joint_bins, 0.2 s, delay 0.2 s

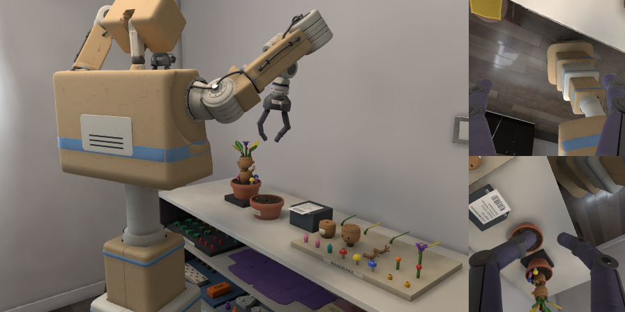R joints 140 39 -127 111 -64 38 33, 361 -261 357, -2 17 -99, -61 78 14, 24, tips 0 -21 146, 0 20 147. L joints 152 4 -146 71 -81 71 -141, 404 245 505, 0 0 -100, 0 -100 0, 126, tips 0 75 146, 0 -74 147. Torso joints 587. Base. Camera -841 -809 565, 85 49 -20, 50 -87 -1

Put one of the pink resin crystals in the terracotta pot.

108 160 124 121 126 113 48 49 128 128 128 128 128 128 128 128 128 128 128 128 128 255 128 128 128 128 128 128 128 128 128 128
